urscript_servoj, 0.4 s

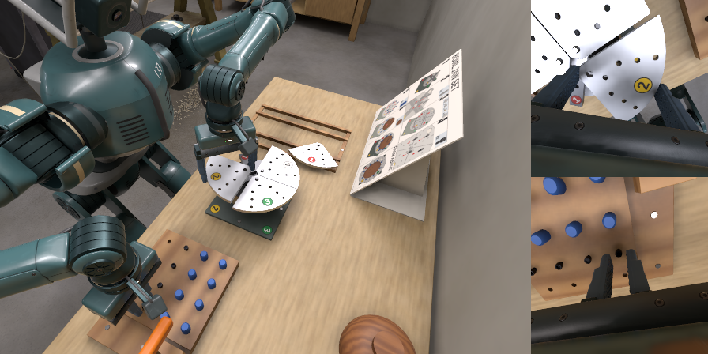R joints 130 81 -121 127 -80 93 -135, 334 -337 56, -1 0 -100, 0 -100 0, 19. L joints 119 9 -96 99 -62 84 -138, 355 -41 133, 0 0 -100, -71 -71 0, 98. Torso joints 256. Base. Camera 592 -429 617, -24 62 -75, 91 40 5
servoj([2.2648, 1.4098, -2.1166, 2.2130, -1.4035, 1.6288, -2.3606]) # right
rq_move(210) # right
servoj([2.0831, 0.1557, -1.6830, 1.7274, -1.0778, 1.4701, -2.4091]) # left
rq_move(27) # left
set_torso([0.256])
set_base([0.000, 0.000, 0.0000])

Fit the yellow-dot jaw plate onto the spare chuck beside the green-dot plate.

servoj([2.0798, 0.1592, -1.6879, 1.7405, -1.0878, 1.4617, -2.3996]) # left
rq_move(50) # left
